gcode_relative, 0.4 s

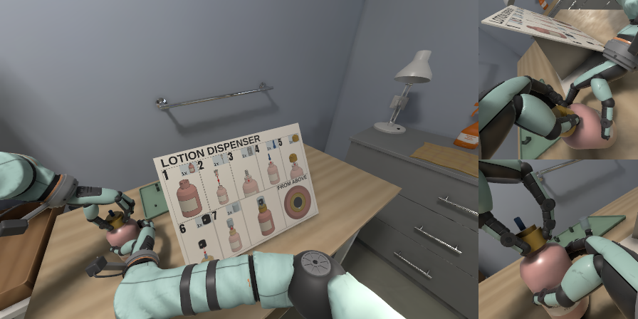R 462 350 64, 20 91 -36, 98 -21 1, 59, tips 16 4 104, 18 76 105, 4 76 105. L 464 352 126, 1 0 -100, -67 74 -1, 20, tips 24 -24 103, 20 -54 104, 4 -59 104. Base. Camera 234 15 463, 83 12 -54, 13 -99 -3

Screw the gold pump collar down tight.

T1 G91 G1 X0.0 Y0.0 Z0.0 A0.0 B0.0 C0.0 S44.8
T2 G91 G1 X-2.7 Y-2.8 Z0.3 A0.1 B0.2 C8.5 S24.4
T2 M100 (thumb) 11.8 34.9 16.2
T2 M100 (index) 0.7 -23.1 8.4
T2 M100 (middle) -1.1 -14.4 5.1
